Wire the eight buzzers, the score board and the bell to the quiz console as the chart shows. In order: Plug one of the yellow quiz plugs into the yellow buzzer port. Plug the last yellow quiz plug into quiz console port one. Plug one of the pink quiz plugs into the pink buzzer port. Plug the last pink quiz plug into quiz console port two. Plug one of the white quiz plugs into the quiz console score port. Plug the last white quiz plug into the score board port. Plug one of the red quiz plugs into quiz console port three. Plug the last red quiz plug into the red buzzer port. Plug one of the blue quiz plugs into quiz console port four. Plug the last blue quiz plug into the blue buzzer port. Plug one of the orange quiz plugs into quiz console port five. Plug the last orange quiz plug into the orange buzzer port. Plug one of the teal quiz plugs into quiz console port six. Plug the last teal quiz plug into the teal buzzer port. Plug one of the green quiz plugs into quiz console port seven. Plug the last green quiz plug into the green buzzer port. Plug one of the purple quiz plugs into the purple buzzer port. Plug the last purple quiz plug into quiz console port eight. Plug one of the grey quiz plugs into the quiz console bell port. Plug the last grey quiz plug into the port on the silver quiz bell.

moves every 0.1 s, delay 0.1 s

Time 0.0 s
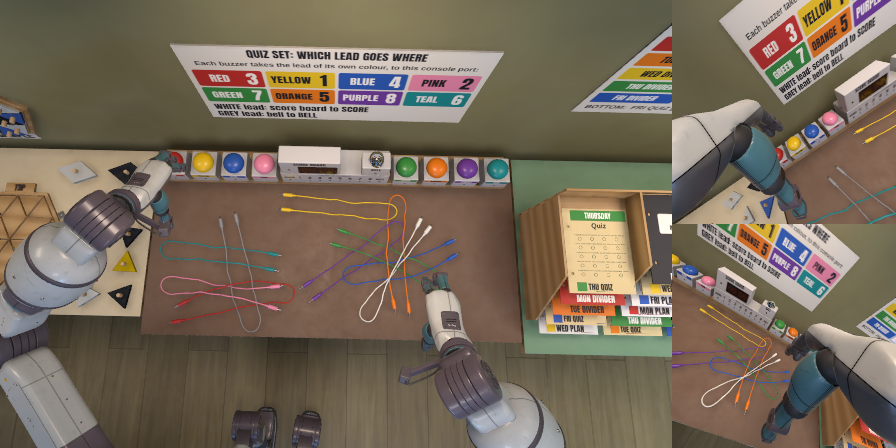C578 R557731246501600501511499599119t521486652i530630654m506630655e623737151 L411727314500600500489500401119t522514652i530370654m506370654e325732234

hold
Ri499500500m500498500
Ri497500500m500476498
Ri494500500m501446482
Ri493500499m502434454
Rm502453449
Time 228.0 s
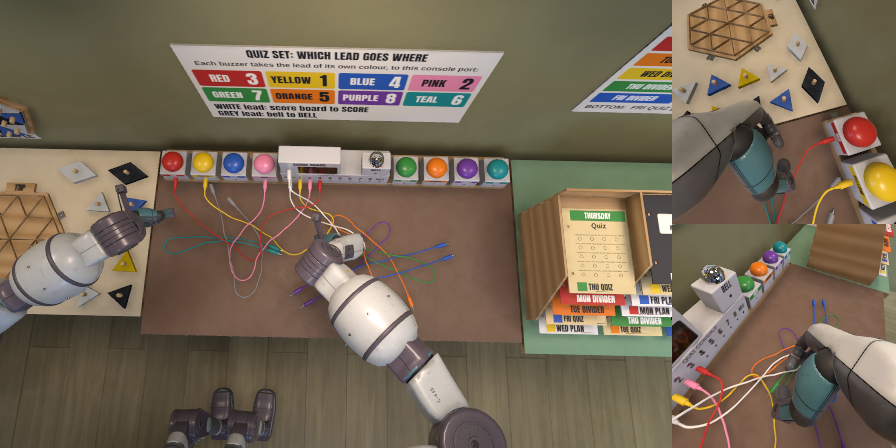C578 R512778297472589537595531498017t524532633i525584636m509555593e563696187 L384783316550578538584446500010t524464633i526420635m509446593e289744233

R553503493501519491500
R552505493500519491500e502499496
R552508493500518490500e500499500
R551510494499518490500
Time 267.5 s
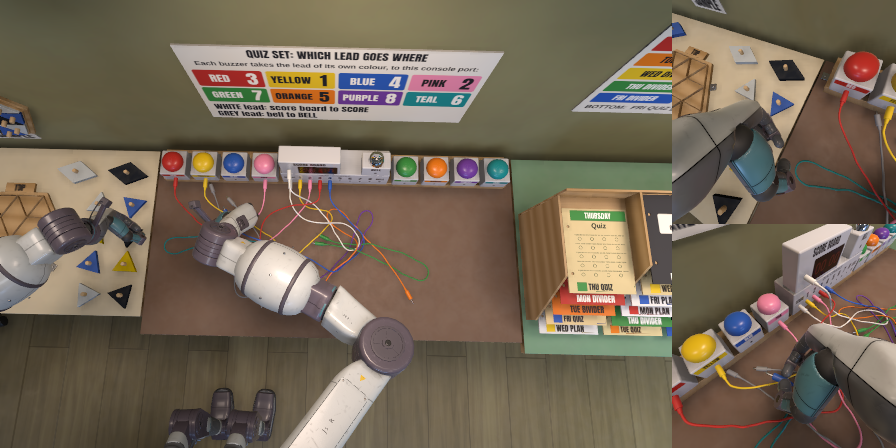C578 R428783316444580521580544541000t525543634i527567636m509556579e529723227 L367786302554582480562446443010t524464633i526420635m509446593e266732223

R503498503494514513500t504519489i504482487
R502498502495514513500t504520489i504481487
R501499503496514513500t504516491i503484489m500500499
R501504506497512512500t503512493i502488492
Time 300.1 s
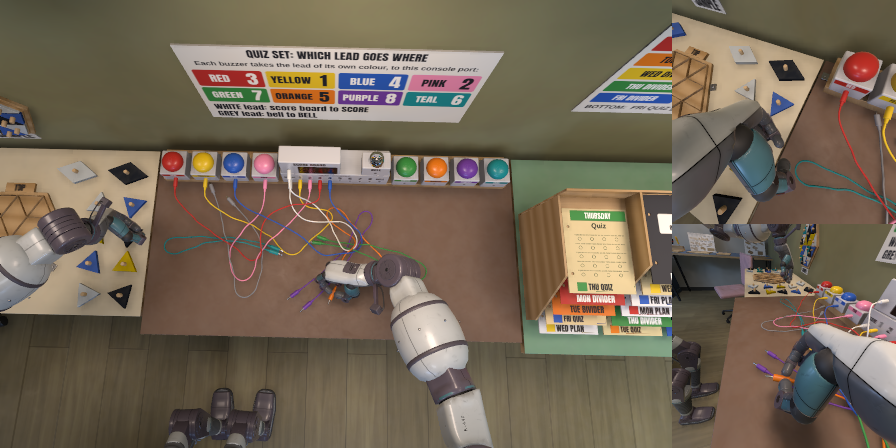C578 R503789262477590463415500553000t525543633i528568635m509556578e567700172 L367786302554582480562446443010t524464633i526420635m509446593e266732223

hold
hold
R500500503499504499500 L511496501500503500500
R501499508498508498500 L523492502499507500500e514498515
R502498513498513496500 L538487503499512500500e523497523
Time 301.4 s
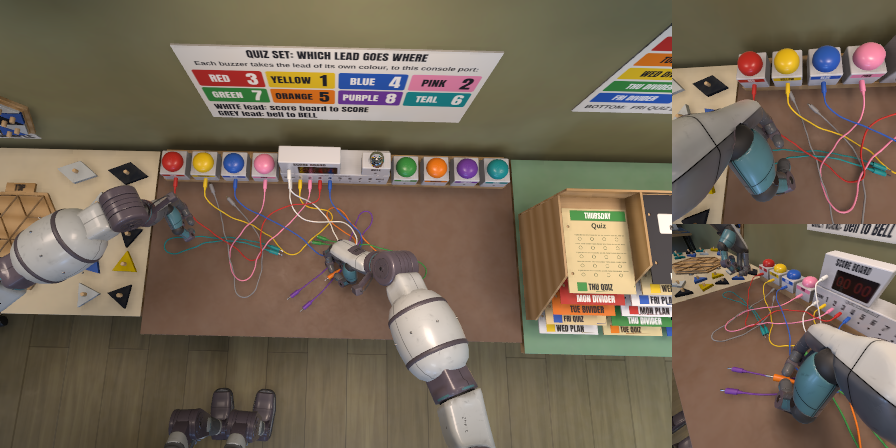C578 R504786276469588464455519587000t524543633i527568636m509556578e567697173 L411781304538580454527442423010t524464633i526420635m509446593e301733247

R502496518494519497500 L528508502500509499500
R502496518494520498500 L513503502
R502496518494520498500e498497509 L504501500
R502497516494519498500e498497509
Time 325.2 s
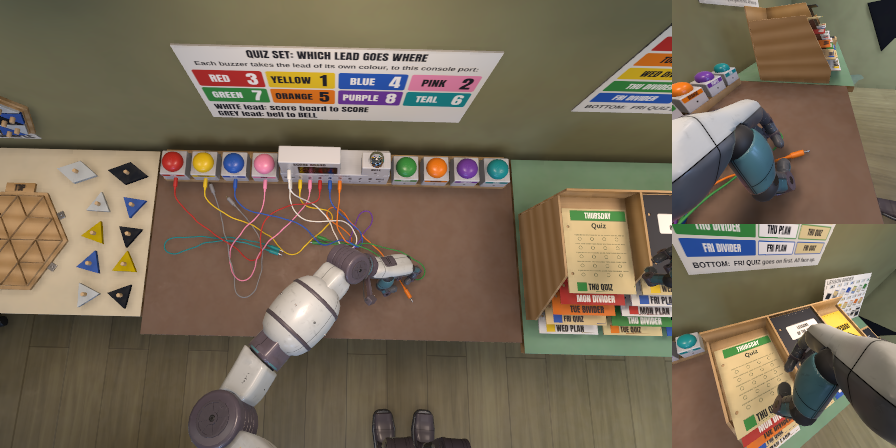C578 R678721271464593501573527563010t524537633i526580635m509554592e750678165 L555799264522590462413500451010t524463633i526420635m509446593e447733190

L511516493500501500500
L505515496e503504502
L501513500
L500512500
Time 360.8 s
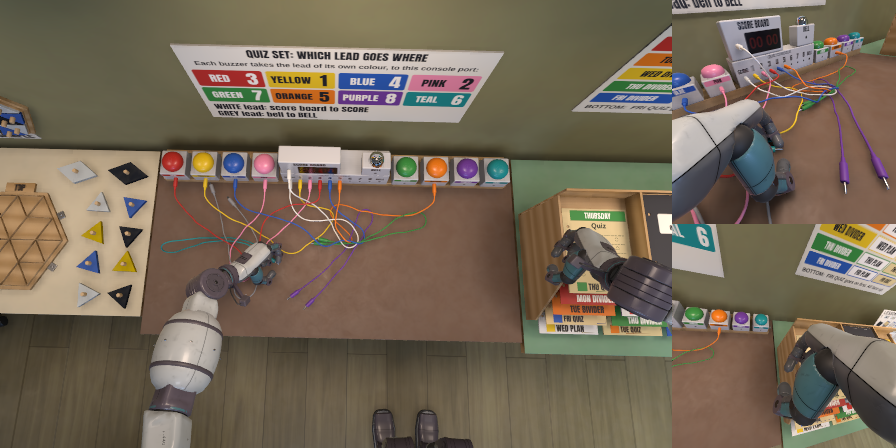C578 R624721273475595484549527583010t524537633i526580635m509554592e725672204 L461807281541590486466501406010t524464633i526420635m509446593e423712163

L495498509
L492498512
L490498510
L489500503e501499504
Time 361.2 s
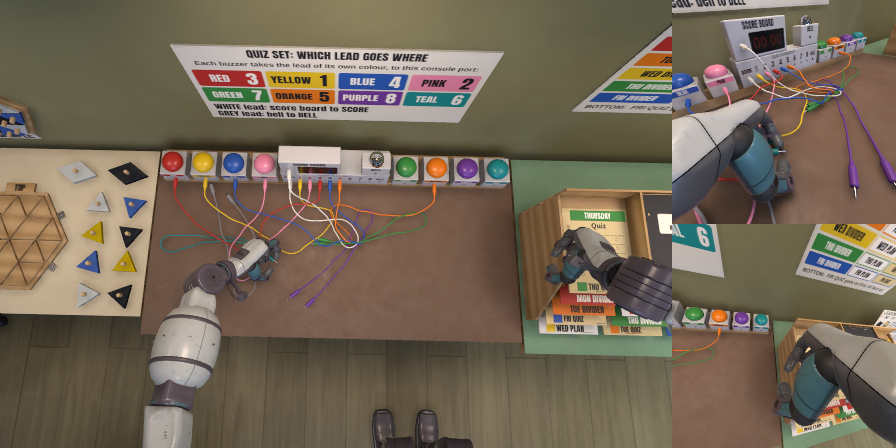C578 R624721273475595483549527583010t524537633i526580635m509554592e725672204 L458806285541590485466500406010t524464633i526420635m509446593e425713166

L490502496e498496499
L492505492
L494506492
L496506495
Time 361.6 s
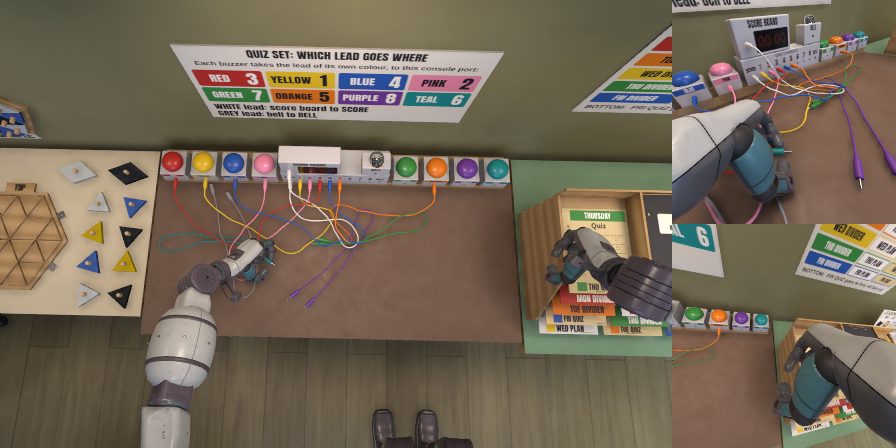C578 R624721273475595484549527583010t524537633i526580635m509554592e725672204 L455807282541590486466500406010t524464633i526420635m509446593e424712165

hold
L499505499i499501501
Lm499500499
hold
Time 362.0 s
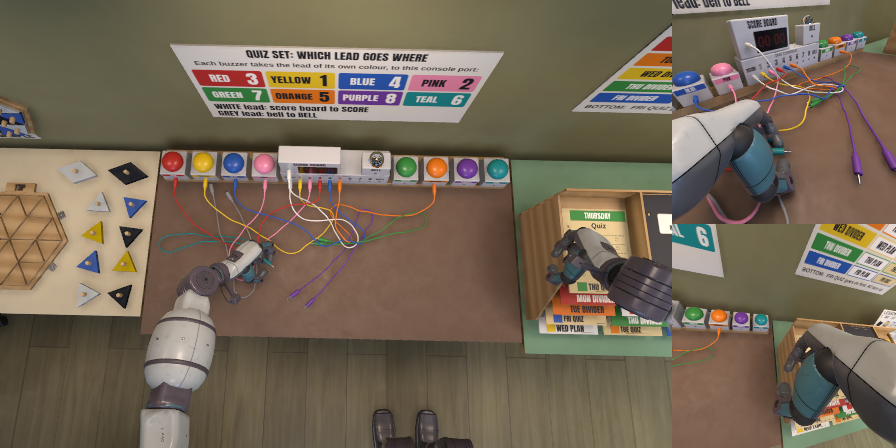C578 R624721273475595484549527583010t524537633i526580635m509554592e725672204 L455807282541590486466501406010t524464633i526420636m509446593e424712164

hold
hold
hold
L497501501i500501499
L495498503
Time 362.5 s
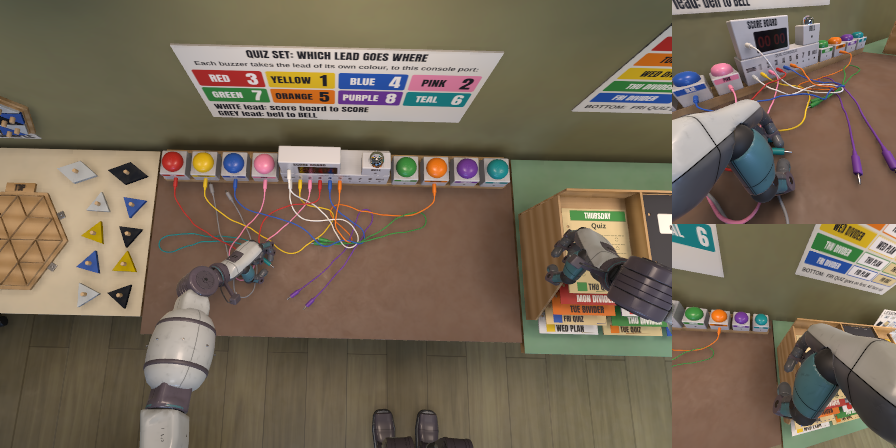C578 R624721273475595484549527583010t524537633i526580635m509554592e725672204 L455807282541590486466501406010t524464633i526420636m508446593e424712164

L493498504
L492500503
L493503499
L495505496m501500500
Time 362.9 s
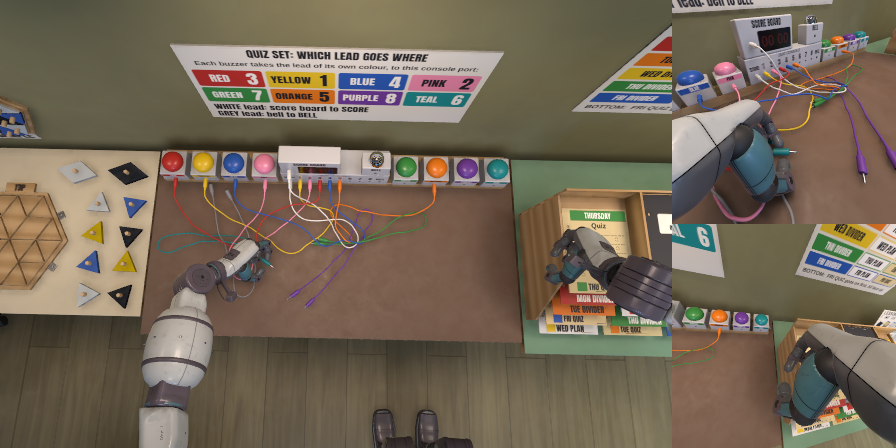C578 R624721273475595484549527583010t524537633i526580635m509554592e725672204 L452807283541590485466500406010t524464633i526421635m508446593e424713165

L497505495i500499500
L498505497m501500501
hold
Li499499501
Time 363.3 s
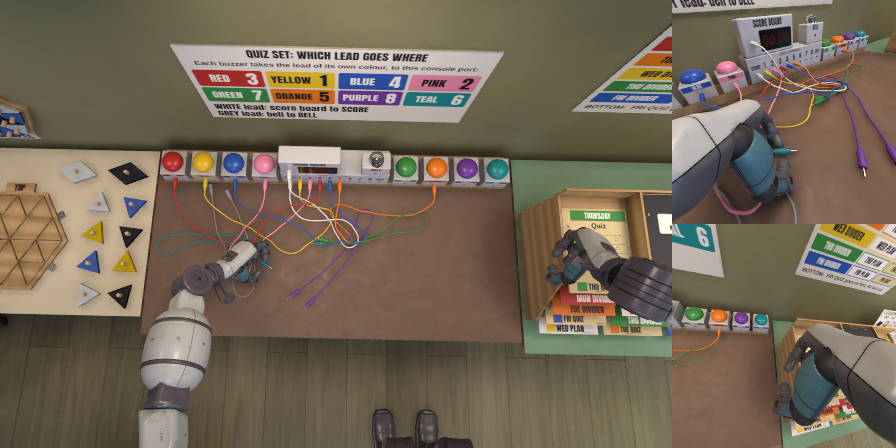C578 R624721273475595484549527583010t524537633i526580635m509554592e725672204 L451807282541590486466501406010t524464633i526420635m509446593e424713164

Lm499499500
hold
hold
hold
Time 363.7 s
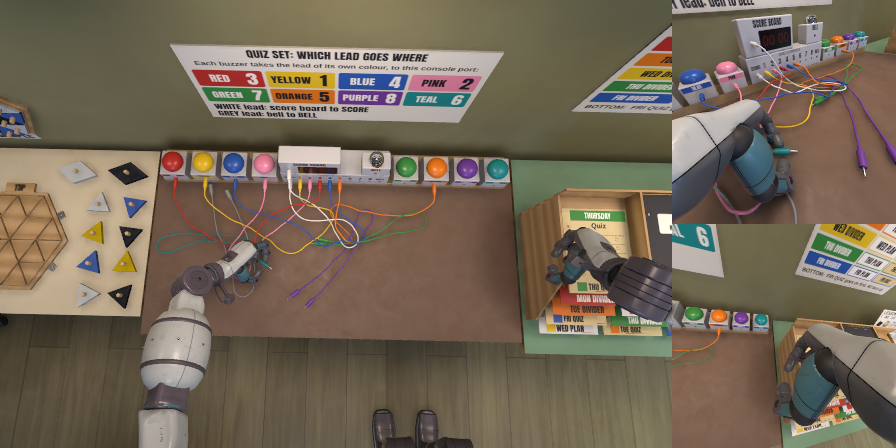C578 R624721273475595484549527583010t524537633i526580635m509554592e725672204 L451807282541590486466501406010t524464633i526420635m508445593e424713164

Lm500501500
Lt500497500i500503501
L499503500t500495500i500504501
Li500505500
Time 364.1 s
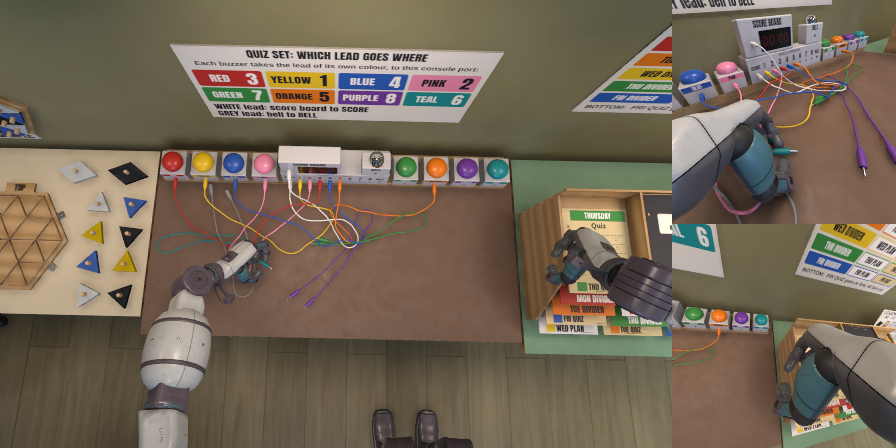C578 R624721273475595484549527583010t524537633i526580635m509554592e725672204 L451807282541590486466501406008t524462633i526422635m508446593e424713164

Lt500497500i500505500
Lt500498500i500505500
Lt500497500i500505500
Lt500497500i500505500
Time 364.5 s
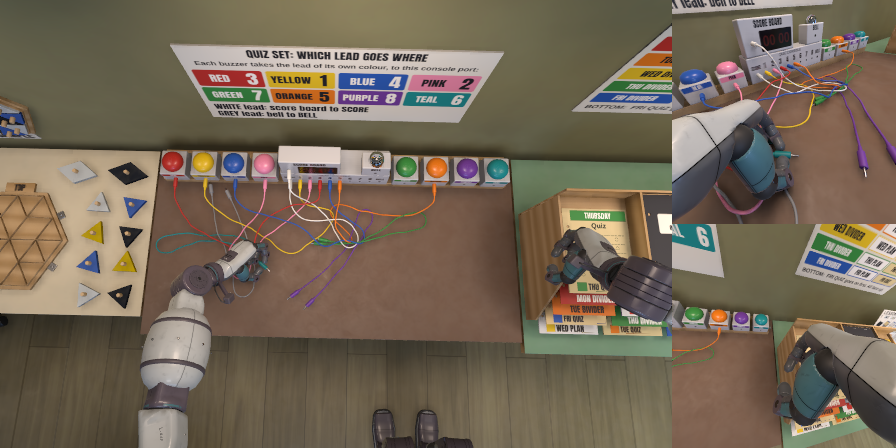C578 R624721273475595484549527583010t524537633i526580635m509554592e725672204 L451807282541590486466501406000t524458633i527428635m508446593e424713164

Lt500501500i500501500
Lt501496498i501504498m500500498
L501503499t501492496i501507496m501501496
Lt501490496i501509496
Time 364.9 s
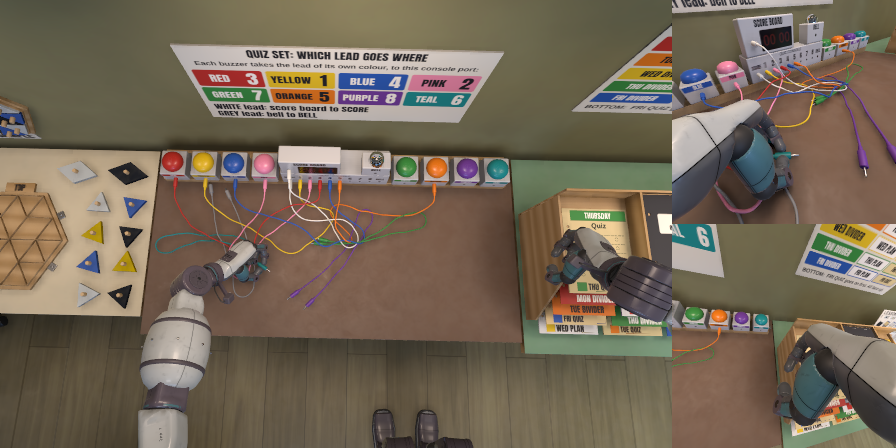C578 R624721273475595484549527583010t524537633i526580635m509554592e725672204 L451807282541590486466500406000t524457633i527431635m508446592e424713164

Lm500500496
Lt501491496m500500496
Lt501490496i502509495m500500496
Lm500500496
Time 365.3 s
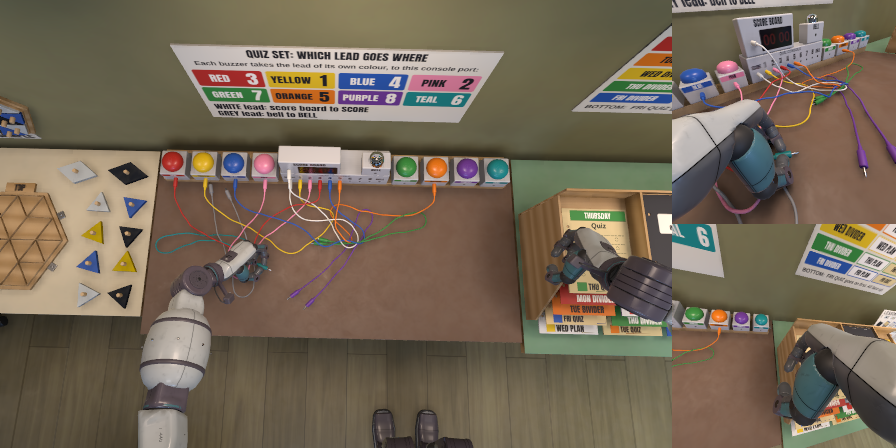C578 R624721273475595484549527583010t524537633i526580635m509554592e725672204 L451807282541590485467500406000t525456633i527431636m509447586e424713164

hold
Lm500500496
hold
Lm500499497
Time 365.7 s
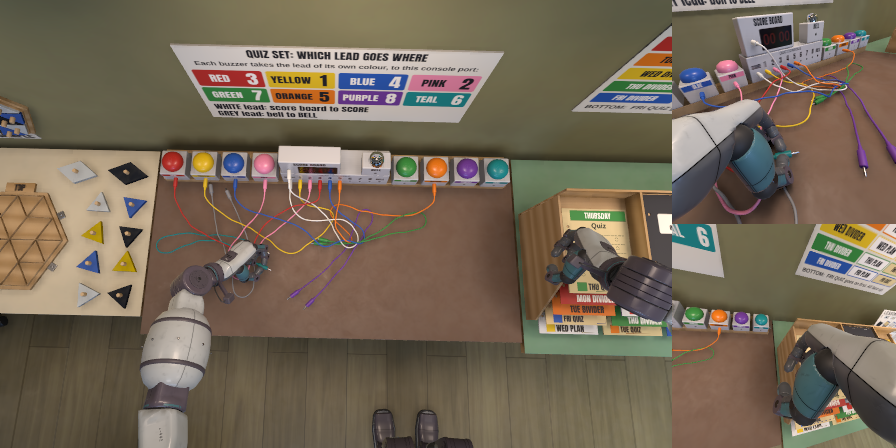C578 R624721273475595484549527583010t524537633i526580635m509554592e725672204 L451807282541590485467500406000t525456633i528431636m509446582e424713164

hold
hold
L501500500m500499498
L501496500
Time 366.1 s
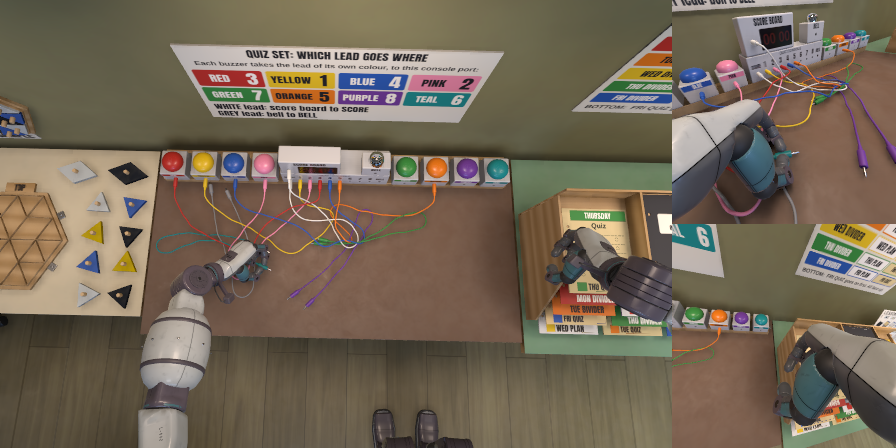C578 R624721273475595484549527583010t524537633i526580635m509554592e725672204 L451807282541590485467500406000t525456633i528431636m509445580e424713164

L504493498t500492496i501508496
L509492496t500494497i501506497
L516495494t500495498i501505498
L522497492
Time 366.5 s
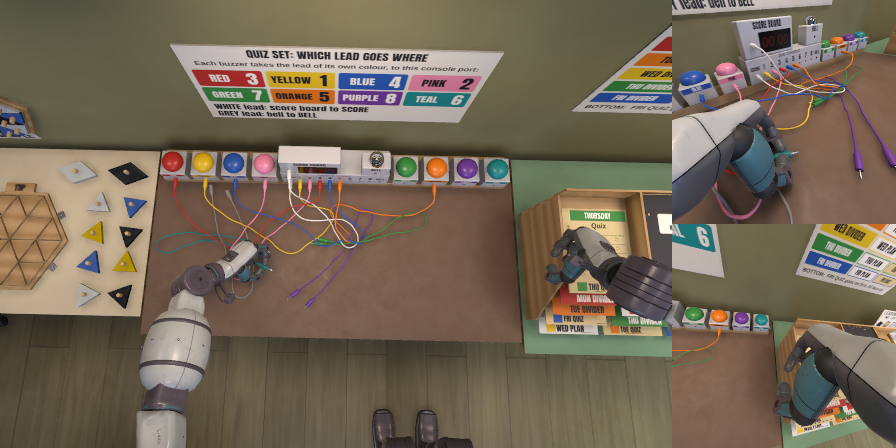C578 R624721273475595484549527583010t524537633i526580635m509554592e725672204 L455805281541590485466500406000t525456633i527431636m509445578e423711163

L525498490
L526498490
L523495492
L518489494t501494497i501506496
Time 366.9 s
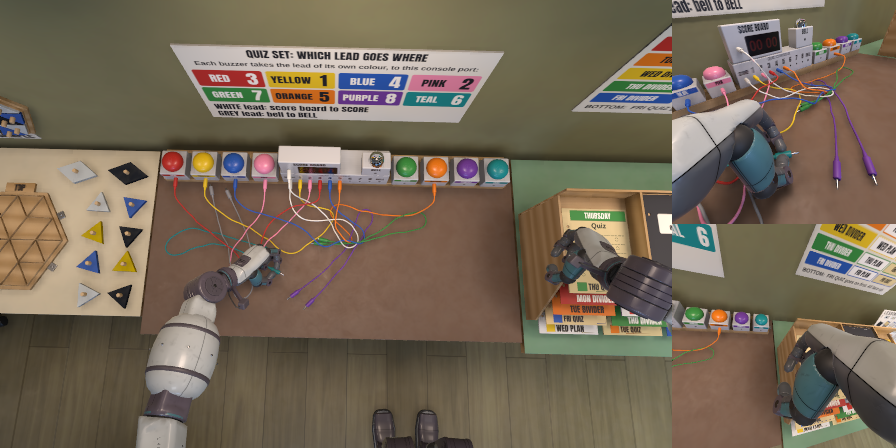C578 R624721273475595483549527583010t524537633i526580635m509554592e725672204 L464804277541590485466500406000t524456634i528431636m509445578e421709159

L507480498t501493497i501507496e496487495
L495472502t500494497
L487470504i501505497
L486475504
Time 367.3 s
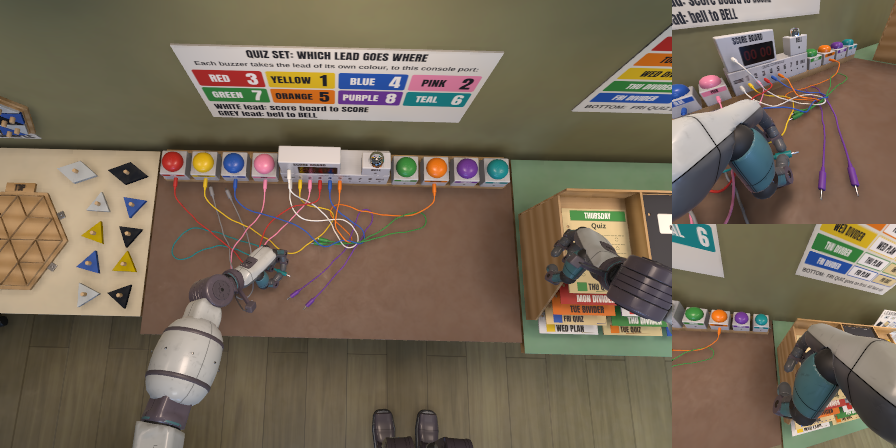C578 R624721273475595484549527583010t524537633i526580635m509554592e725672204 L465795277541590485467500406000t525456633i527431636m509445578e420704157

L491484503t500495498
L496493502
hold
hold
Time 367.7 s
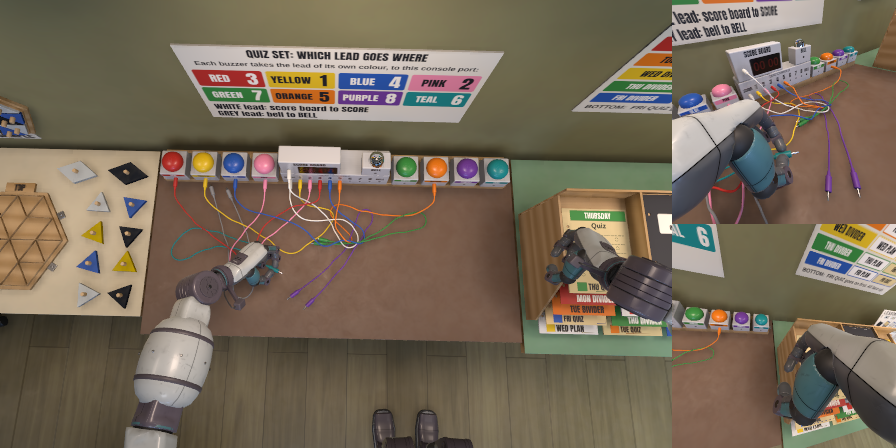C578 R624721273475595483549527583010t524537633i526580635m509554592e725672204 L462790278541590485466500406000t524456633i528431636m509445578e419703157

hold
hold
Lt501494497i501506497m500500501
Lt501491496i501509495
Lt501490495i502510494
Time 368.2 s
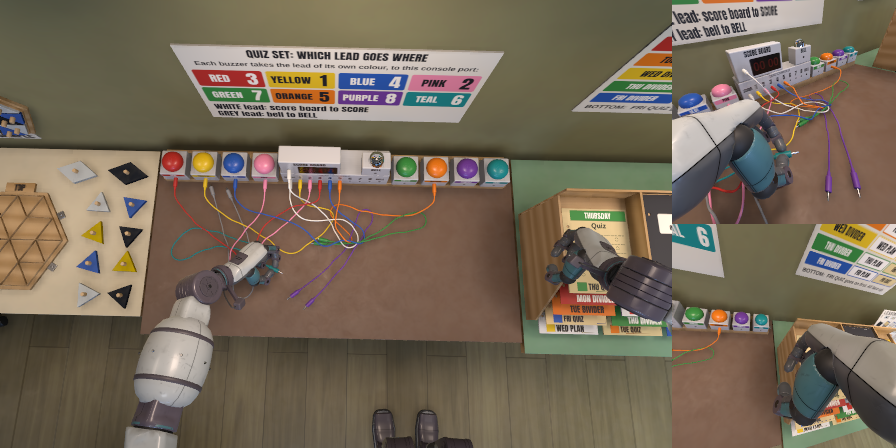C578 R624721273475595484549527583010t524537633i526580635m509554592e725672204 L462790278541590485466500406000t524456633i528431636m509445579e419703157

hold
hold
Lm500500499
hold
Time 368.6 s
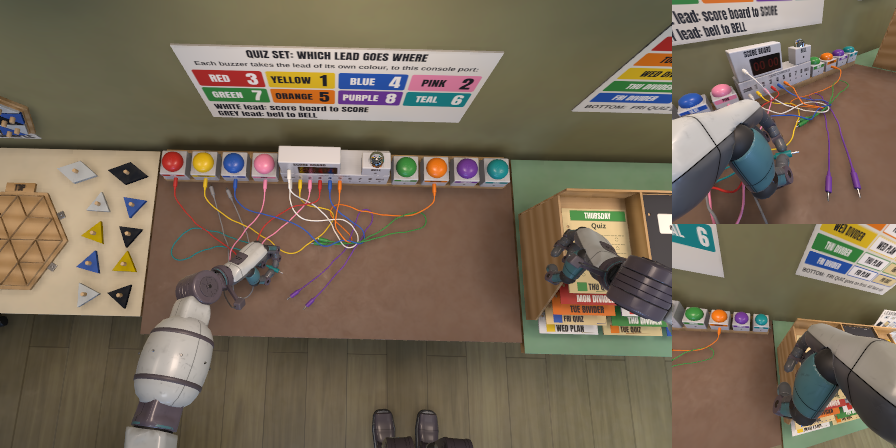C578 R624721273475595484549527583010t524537633i526580635m509554592e725672204 L462790278541590485466500406000t525456633i528431636m509445579e419703157

hold
hold
hold
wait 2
R496508505500501501500 L504498503499497500500
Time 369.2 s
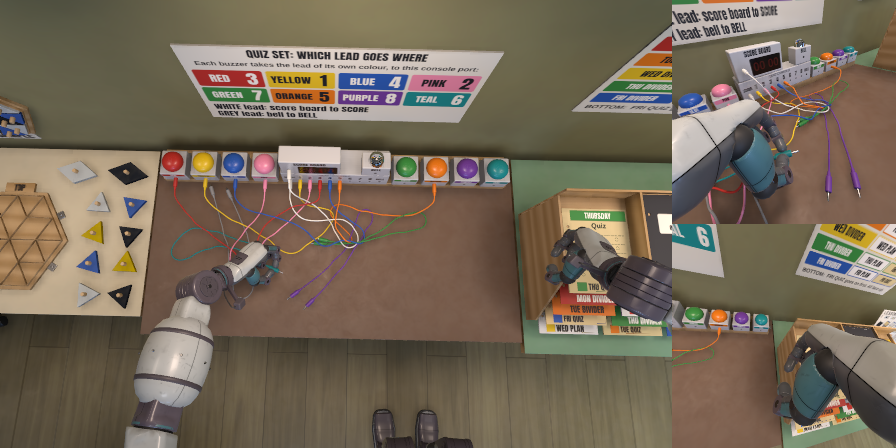C578 R624721273475595484549527583010t524537633i526580635m509554592e725672204 L462790278541590485467500406000t525456633i528431636m509445578e419703157

R492518510499503502500 L509497507496493501500
R486531517498505503500 L514496511493488502500t501489495i501511494
R483539522498506504500e484518517 L518495515492484502500
R481544525499507505500e483520517 L519494516491482502500t502487494i502513493
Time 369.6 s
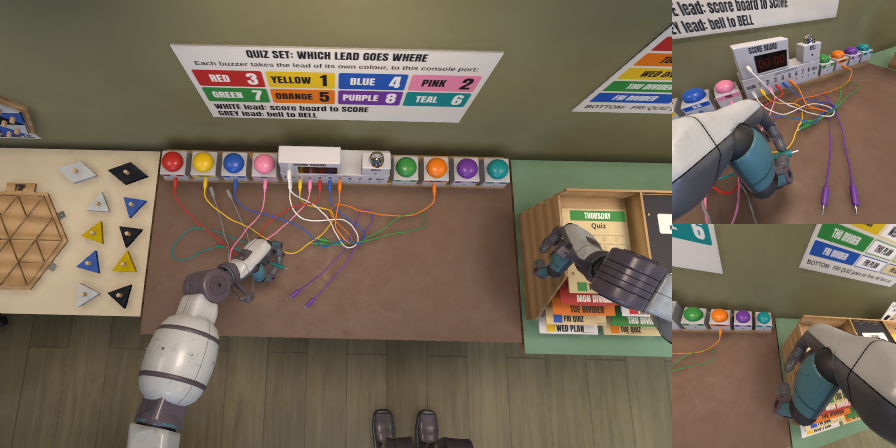C578 R618731279470594483552531579010t524537633i526580635m509554592e720678209 L467788282542589484481491402000t525455633i528431636m509445578e420701159

R480545525499507505500e482522517 L520493516491482502500t502485492i503515491
R480545525499508505500e481524517 L520493516491483501500t502483491i503517489
R480545525499508506500e480525516 L520494515491483501500t502482490i503519488
R480545525499508506500e480525514 L520494515491482500500t503480489i505520487
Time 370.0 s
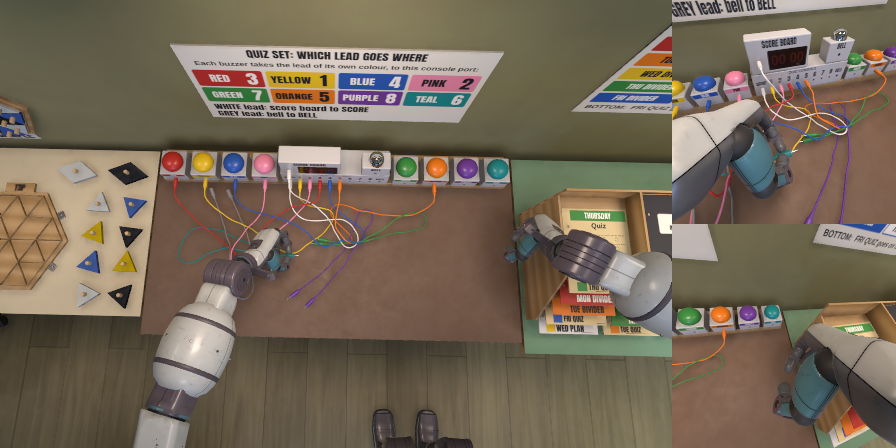C578 R609751291461590483558538572010t524537633i526580635m509554592e712687216 L476785289546587483508477403000t525455633i527431636m509445578e422701166

R480546525500508505500e478526514 L520493516491482499500
R480546524500508505500e478527513 L520495515490482498500
R479546524500508506500e477527512 L520496515490482498500
R480543524500508506500 L520495515491482498500
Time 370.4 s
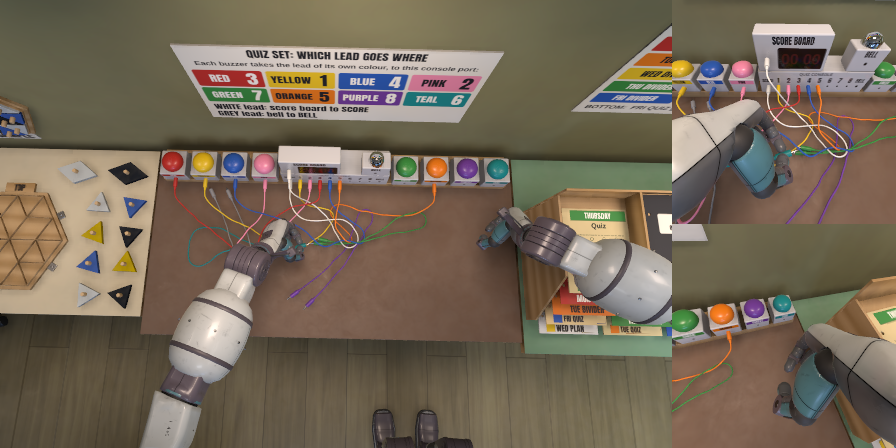C578 R600769301452587486562544564010t524537633i526580635m509554592e703697222 L484783295553583484531463412000t525455633i527431636m509445578e425701173

R482540522500507505500 L520496514492482497500
R486533517501506504500 L520497513492483496500e510500520
R490522512501505502500 L520496513492483496500
R494510507501503501500 L521497513492483495500t502481490i504519488
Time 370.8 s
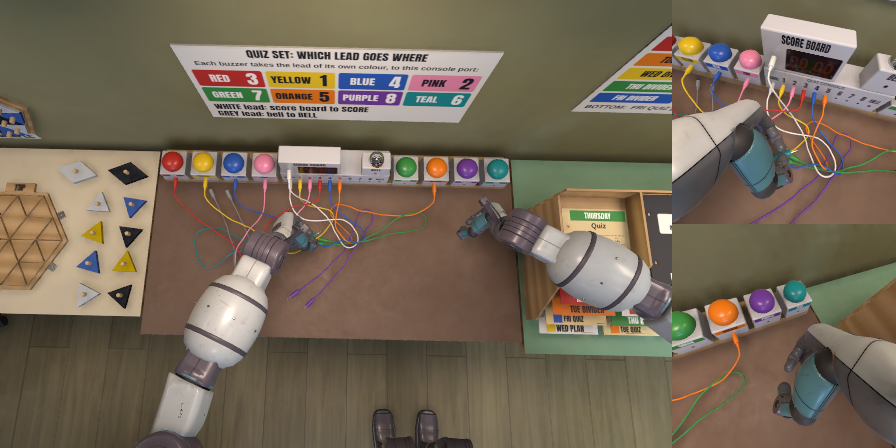C578 R594781307448585489565548559010t524537633i526580635m509554592e695706225 L493781301561578488548451427000t525455633i527431636m509445578e429701181

R498503502 L521498513492482495500t502485492i504516490
L521499512492482494500t502483490i504518488
L521499512493483494500t502481489i504520487
L521500511493483493500t503480488i505520486
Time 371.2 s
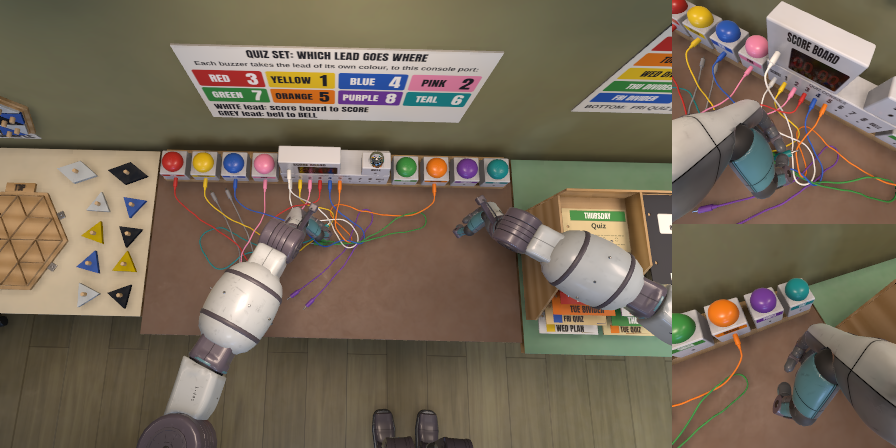C578 R594781307447584490565548559010t524537633i526580635m509554592e694707225 L500780306569572495558441444000t524455633i527431636m509445578e433703188

L521500511494482493500
L521501511495482493500e509502512
R500500500 L521501511495483492500e509502512
L521501511496483492500t502481490i504519488
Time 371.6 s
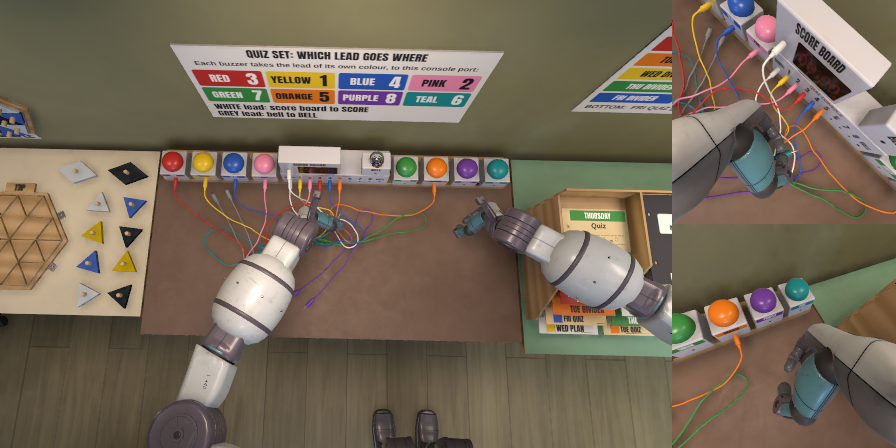C578 R594781307448585490565547559010t524537633i526580635m509554592e694707225 L509780311576565508563431464000t524455633i527431636m509445578e437704193

L519503512496483492500t501485492i503516490m500499499
L517508513497485493500t501489495i502512493m500499498
L512513514498487493500t501491495i501511493m500499499
L508517513499490495500t501490495i501512493
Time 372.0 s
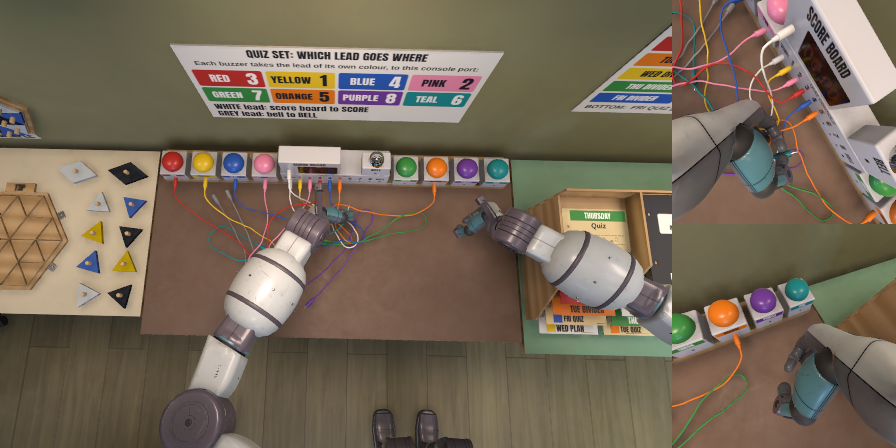C578 R594781307448585490565547559010t524537633i526580635m509554592e694707225 L516783317579557521561423481000t524455634i527431636m509443577e441708197

L503517512499493496500t502488494i503513492m500501501
L500512507t501491496i502511494
Lt501491495
hold
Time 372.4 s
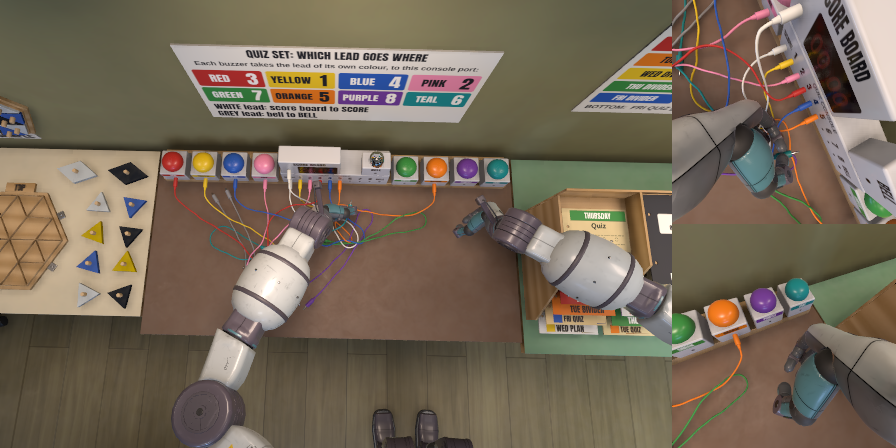C578 R594782307448585490565547559010t524537633i526580635m509554592e694707225 L517788320580554526559420485000t524455633i528431637m509444578e444711199

L500499500
hold
hold
hold
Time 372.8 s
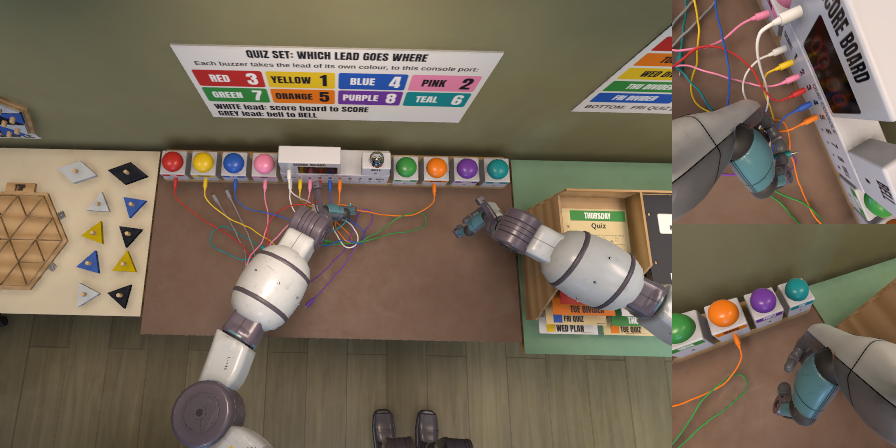C578 R594782307447585490565547559010t524537633i526580635m509554592e694707225 L517788320580554526559421485000t524455633i528431637m509444578e444711199

hold
hold
hold
hold
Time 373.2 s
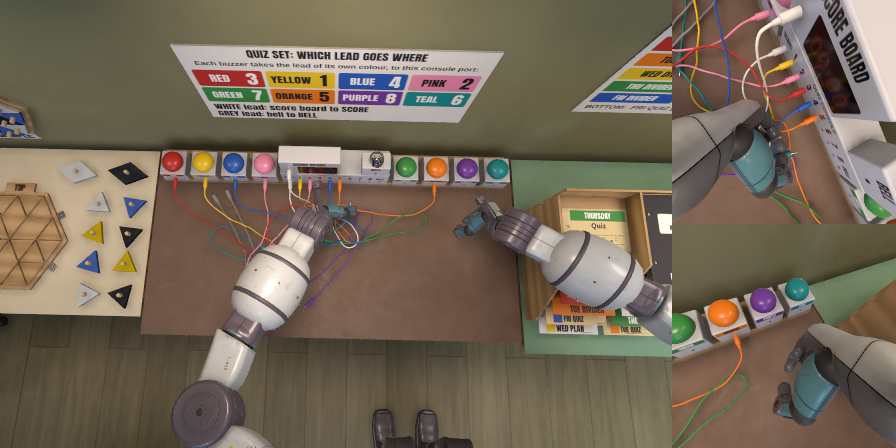C578 R594782307447584490565547559010t524537633i526580635m509554592e694707225 L517788320580554526559421485000t524455633i528431637m509444578e444711199

hold
hold
hold
hold
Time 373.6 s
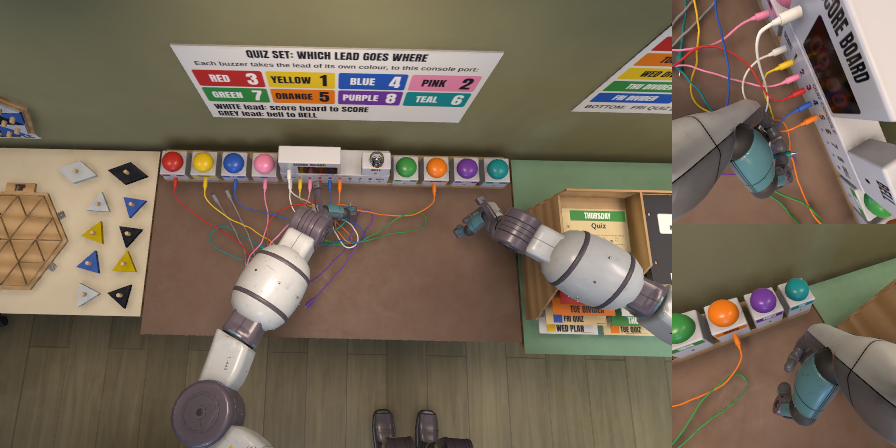C578 R594782307447585490565547559010t524537633i526580635m509554592e694707225 L517788320580554526559421485000t524455633i528431637m509444578e444711199

hold
hold
hold
R501496492501498499500 L500499500501499504500
R502491482502495496500e510490496 L501499501502498508500
